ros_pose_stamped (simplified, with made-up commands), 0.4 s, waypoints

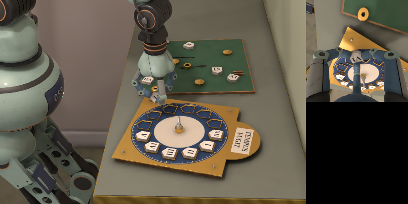R 403 -103 48, -1 1 -100, 99 -13 -1, 27, tips 0 -24 133, 17 10 131, -18 10 132. Base. Camera 597 -1147 781, -16 80 -57, 99 16 -5
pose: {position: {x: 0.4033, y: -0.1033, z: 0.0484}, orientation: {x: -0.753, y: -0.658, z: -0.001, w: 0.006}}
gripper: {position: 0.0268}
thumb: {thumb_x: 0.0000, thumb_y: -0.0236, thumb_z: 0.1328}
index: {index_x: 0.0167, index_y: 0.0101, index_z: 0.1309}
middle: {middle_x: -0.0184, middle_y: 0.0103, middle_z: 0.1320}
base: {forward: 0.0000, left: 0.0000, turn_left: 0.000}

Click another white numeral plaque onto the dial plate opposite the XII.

pose: {position: {x: 0.3878, y: -0.1610, z: 0.0447}, orientation: {x: -0.641, y: -0.768, z: 0.002, w: 0.003}}
gripper: {position: 0.0118}
thumb: {thumb_x: 0.0000, thumb_y: -0.0155, thumb_z: 0.1277}
index: {index_x: 0.0118, index_y: 0.0041, index_z: 0.1270}
middle: {middle_x: -0.0111, middle_y: 0.0021, middle_z: 0.1261}
base: {forward: -0.0001, left: 0.0002, turn_left: 0.000}
